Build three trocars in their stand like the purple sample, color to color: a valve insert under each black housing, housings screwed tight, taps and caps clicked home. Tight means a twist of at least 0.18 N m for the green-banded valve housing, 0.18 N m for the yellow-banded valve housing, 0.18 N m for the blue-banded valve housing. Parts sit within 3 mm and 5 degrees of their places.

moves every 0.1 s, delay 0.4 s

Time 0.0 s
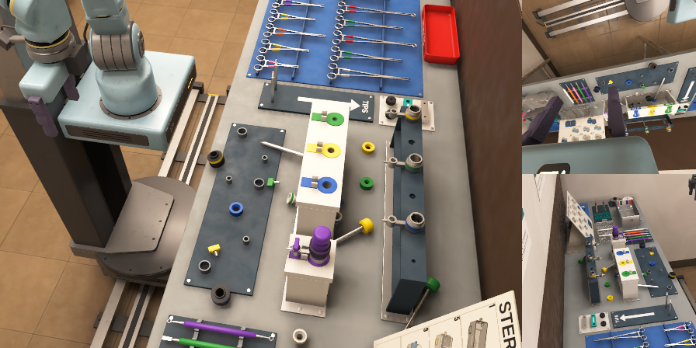C551 R425642403500600501518499598072e415590485

hold
B500504500
B500514500
B500528500
B500541500
B500550500
B500555500
B499558500
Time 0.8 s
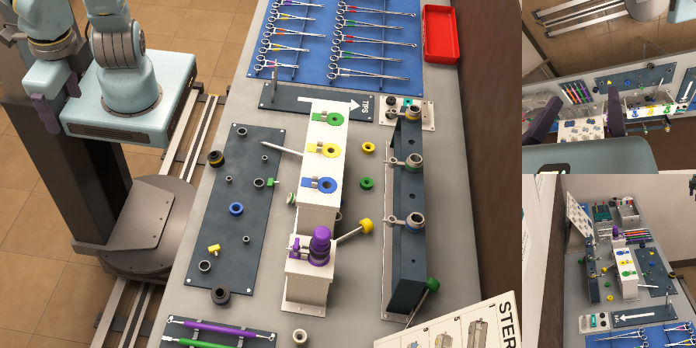C551 R426643407500600501518499598072e416590487

B499555499
B500549499
B500540500
B500530500
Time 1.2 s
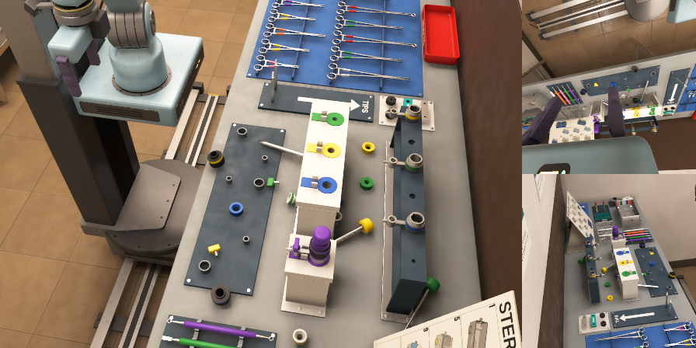C551 R430642429500600501518499598072e419590508

B500516500
hold
hold
hold
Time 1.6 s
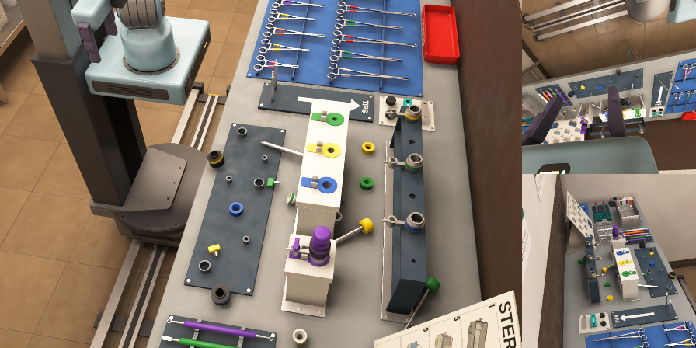C551 R433642450500600501518499598072e423590529

hold
hold
hold
R503495499500503499500
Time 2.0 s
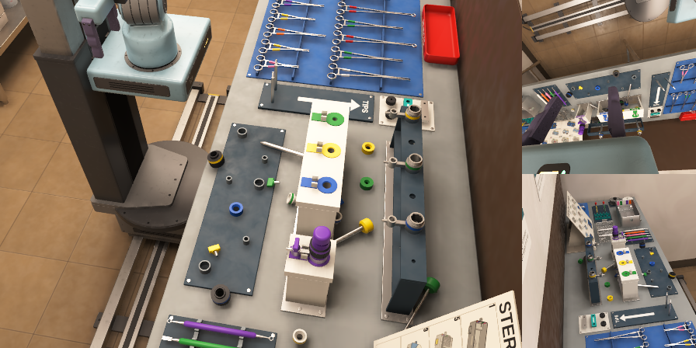C551 R433642451500600501518499598072e424590533

R506491498500507498500
R515493495501511497500
R525498491501516495500
R534505488502523494500
R539512487504529492500
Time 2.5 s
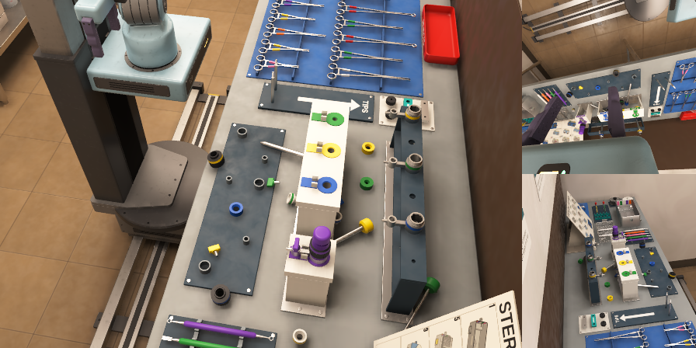C551 R434641451501600501520499598072e424590533

R540519488505533491500
R539524491506535490500
R537527494508537490500
R534529496509538490500
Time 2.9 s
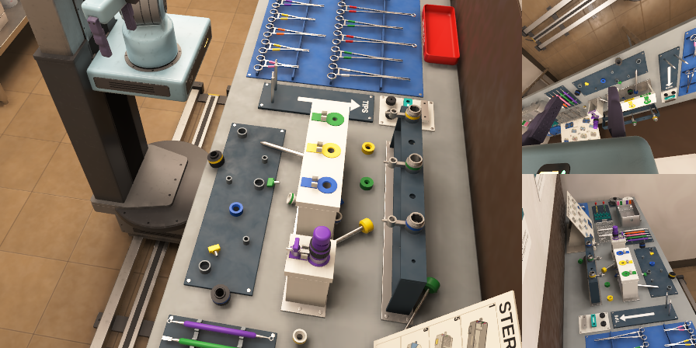C551 R444641448508600502543495590072e426591529

R531530498510538490500
R530531500512538490500
R528531501513538490500
R527532501514537490460
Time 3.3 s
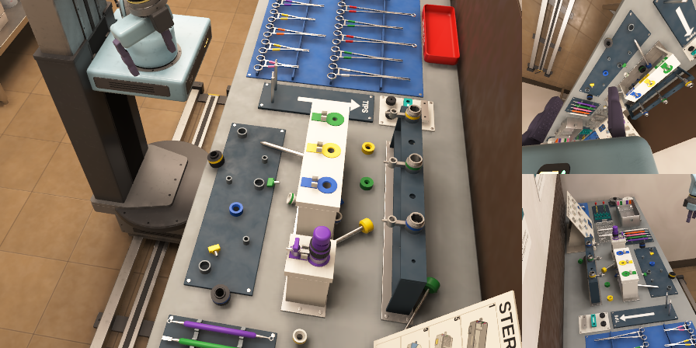C551 R461651444523597503581479555072e430593522

R526532502515537490460
R525532502516536490460
R525533503518536490461
R525534503518535490500
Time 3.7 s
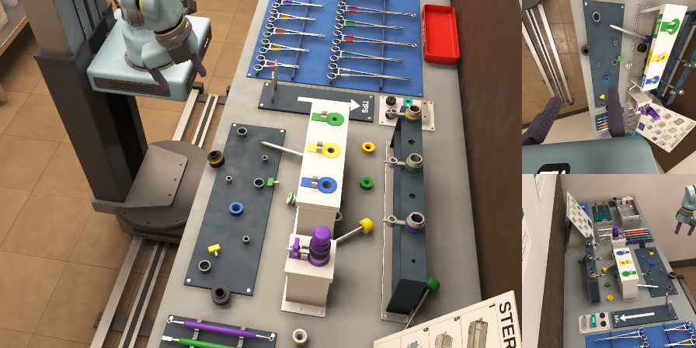C551 R475664444539592503592462498072e433595519

R525535503519534490500
R526534503519534489500
R527535502520533488500
R528536502520531488500
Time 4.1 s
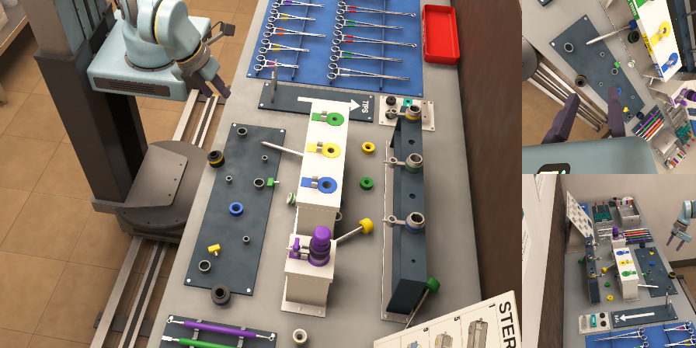C551 R486679445552585500569457441037e438597515

R530537501521530488500e514517476
R531536501520528488500e515520475
R533536498520526487500e521524474
R536536498519524487500e525527475
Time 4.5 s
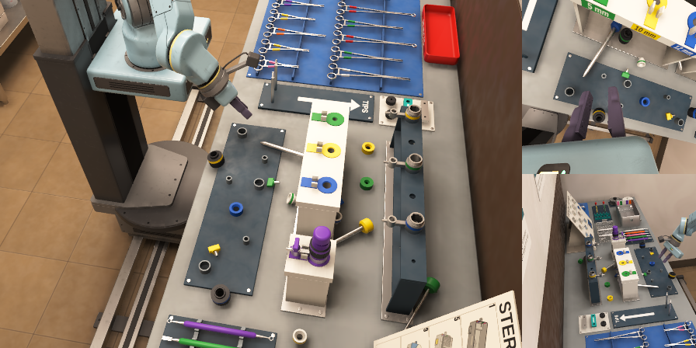C551 R497694446563577494523473406024e444601509

R530529496515518490500
R522519497509511493500
R514510497505506495500
R508505498502503498500
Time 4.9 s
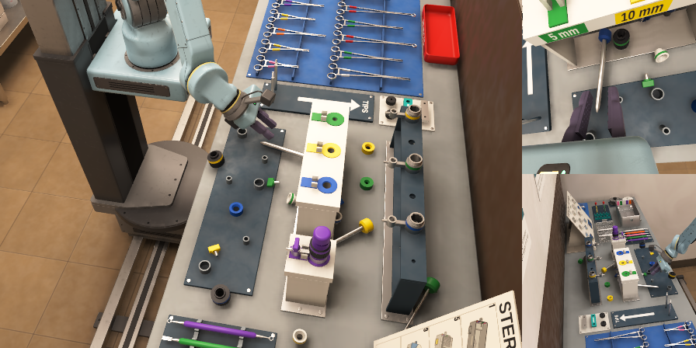C551 R511711447572568487478505403024e452610498

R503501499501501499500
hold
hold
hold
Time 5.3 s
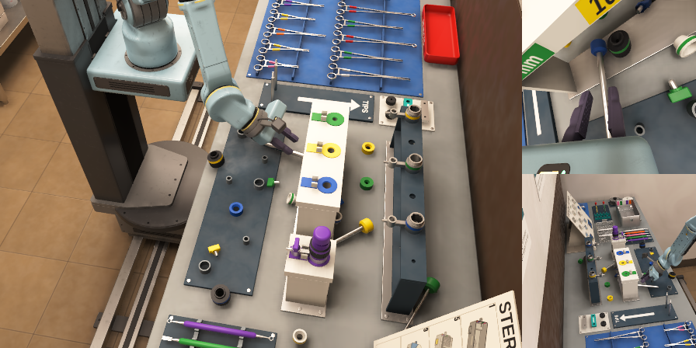C551 R521721446576563483460524412024e460618492

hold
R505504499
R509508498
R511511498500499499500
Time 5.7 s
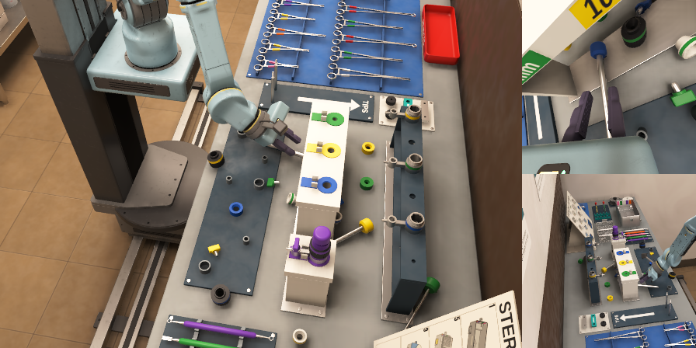C551 R522721445576562483460526412024e460619492

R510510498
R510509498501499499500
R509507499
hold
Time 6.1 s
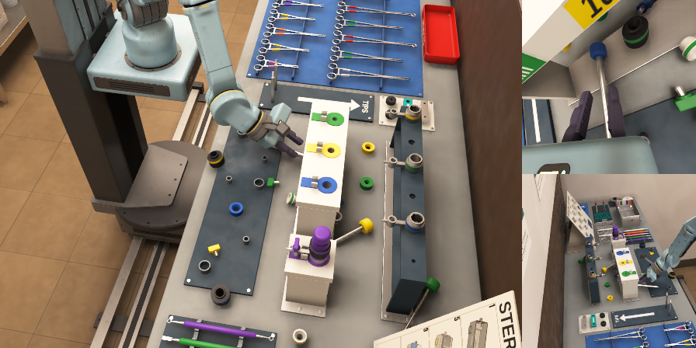C551 R524723445576562483460525412024e462621491

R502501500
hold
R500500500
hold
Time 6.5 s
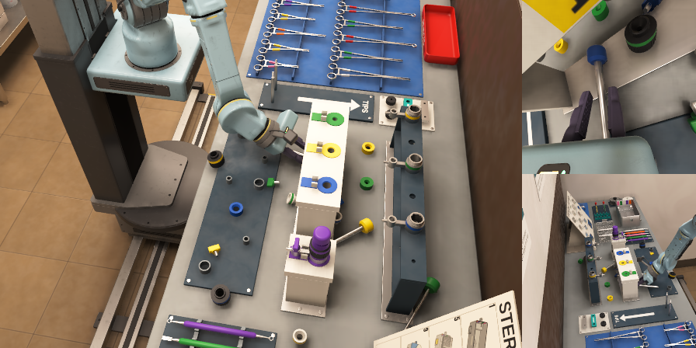C551 R528727444577561485461527412024e465625488

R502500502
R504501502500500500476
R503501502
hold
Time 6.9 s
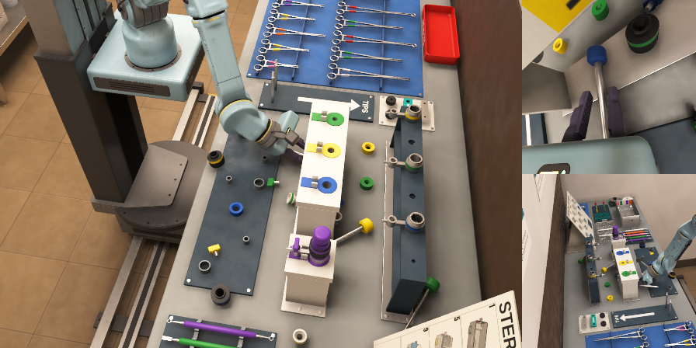C551 R529727444577561485461527412024e465625488

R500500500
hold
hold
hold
